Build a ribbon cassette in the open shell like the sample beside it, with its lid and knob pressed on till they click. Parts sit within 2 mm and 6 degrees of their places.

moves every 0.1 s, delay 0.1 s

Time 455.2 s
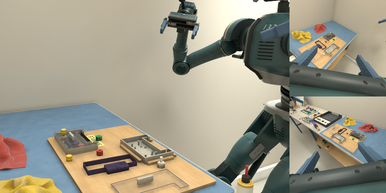C514 R531507533474546415404484521110e546546619 L568508414421540547550498587110e652545408

hold
B505500500
B518500500
B533500500
B542500499
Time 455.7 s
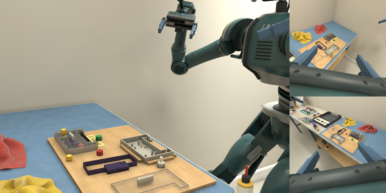C514 R525507531474546415404484521110e540546617 L562507412421540546550498587110e646545406

B539500499
B525500500
hold
hold
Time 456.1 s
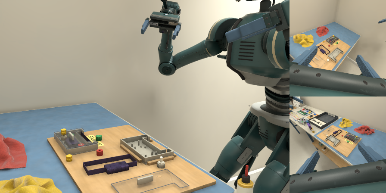C514 R513508528474547415403485521110e528546614 L550508409421540547550498587110e634545403

hold
hold
hold
hold
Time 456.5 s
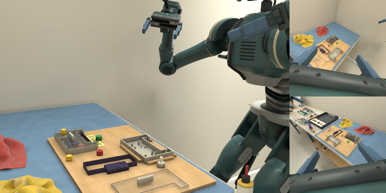C514 R514507529474546415404484521110e529546614 L551508410421540547550498587110e635545404

L492511503499500499460
L483524506498500497460
L476536509497500496460
L472541511497500496460
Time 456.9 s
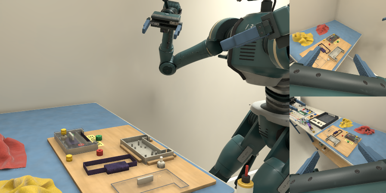C514 R514507529474546415404484521110e529546614 L545516412423544546550498587086e635546404

L469545512497500495460
L469546512496500495460
L469546511496500495465
L469546511496500495500
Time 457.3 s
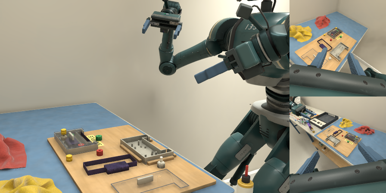C514 R514507529474546415404484521110e529546614 L532535417426552544550499586050e634547404

L470546510496499495500
L471545510496499496500
L473545509497499496500e483506501
L475545508497499496500e481513504
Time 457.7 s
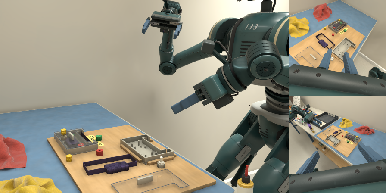C514 R514507529474546415404484521110e529546614 L520555421430559541550499587033e629546403

L479546507497500497500
L483545506498500497500
L489538504
L494529501
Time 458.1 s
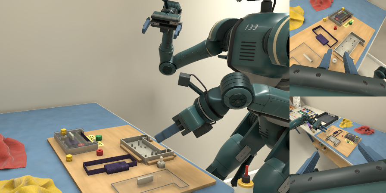C514 R514507529474546415404484521110e529546614 L512573424433563539550500587033e623553406

L498516500499500500500
L500506500
hold
hold
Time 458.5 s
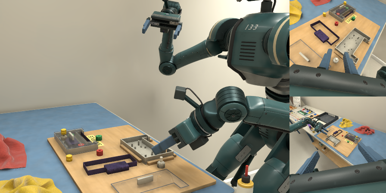C514 R514507529474546415404484521110e529546614 L512577424433563539550500587033e623555407

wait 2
L501506500501500499500
L502513500
L502518500
L501518500
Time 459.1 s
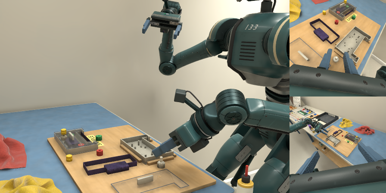C514 R514507529474546415404484521110e529546614 L512581424433563539550499587033e623556408

L500514499
L500508500
L500503500
hold
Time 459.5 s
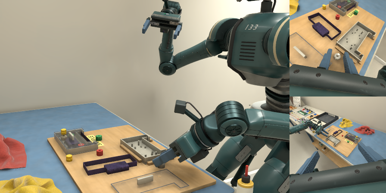C514 R514507529474546415404484521110e529546614 L513586424433563539550499587033e624557409

hold
hold
L500500500501499500477
hold
L500500500500500500500
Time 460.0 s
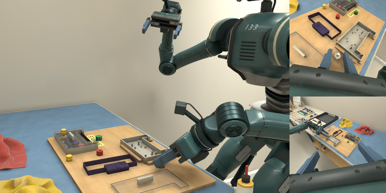C514 R514507529474546415404484521110e529546614 L513586424433563539549498587022e624557409

hold
hold
hold
L500495500
L500486500
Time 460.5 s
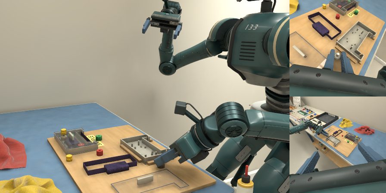C514 R514507529474546415404484521110e529546614 L513585424433563539550499587018e624557409

L497479504500498500500
L493478510500493500500
L489483518500488500500e493502502
L485489524500484500500e488510508
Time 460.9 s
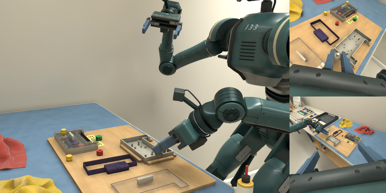C514 R514507529474546415404484521110e529546614 L510577428430563533541499591018e622556408

L482495528500482500500e482518513
L482498529500481500500e477523519
L482499528501480500500
L482500527501480500500
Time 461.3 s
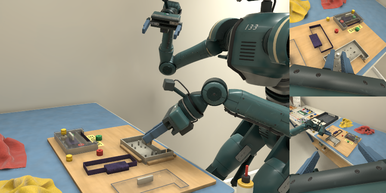C514 R514507529474546415404484521110e529546614 L502575439424564513516499599018e613564415

L482502527500480500500
L482503527499481500500
L484504525500484501500e470505518
L488506519500488501500e474475483
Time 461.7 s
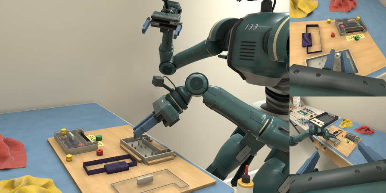C514 R514507529474546415404484521110e529546614 L494577451423564493489499599018e599572427

L493508509500492500500e479458465
L498507501e489469475
L500504499e497488490
hold
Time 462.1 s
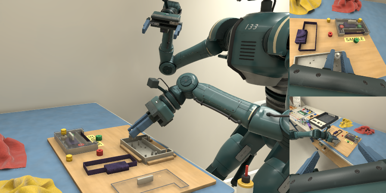C514 R514507529474546415404484521110e529546614 L493579453424564487482499598018e594561417

L500500499500500500500
hold
L500502500
L500504500e499497498
L500505500e499495496
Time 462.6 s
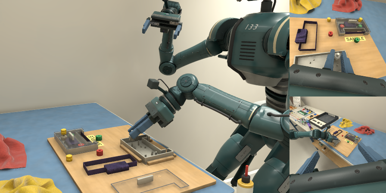C514 R514507529474546415404484521110e529546614 L493580453424564487482499598018e594560417

L500504500e499494496
L500504500e499495496
L500504500e499495496
L499504500e499494496
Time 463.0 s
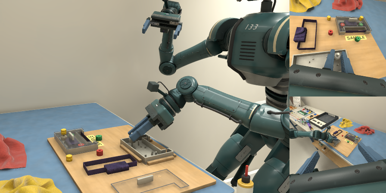C514 R514507529474546415404484521110e529546614 L493582453424564487482499598018e594558415

L499504500e499493496
L500504500e498492495
L500504500e497491494
L499505500e497490494
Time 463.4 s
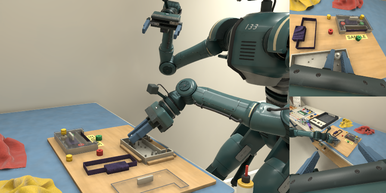C514 R514507529474546415404484521110e529546614 L492583453424564487482499598018e593555413

L499505500500500500510e497491495
L500503500500500500505
hold
hold
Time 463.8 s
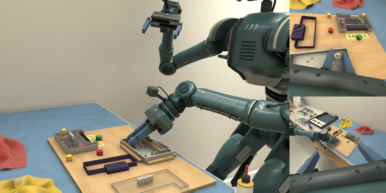C514 R514507529474546415404484521110e529546614 L492585453424564487482499598023e592552412

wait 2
L500492500
L498485499500499500508
L491486494500496499500
L482492489500492499500
